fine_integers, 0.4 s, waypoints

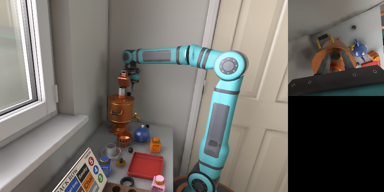R 605 0 243, 0 0 -100, -96 -29 0, 34. Camera -66 806 558, 54 -79 -30, -81 -58 8
60510,49,24289,-25219,18710,-14,3430

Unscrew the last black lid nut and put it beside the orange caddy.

60507,74,24292,-23204,21173,-1,3376
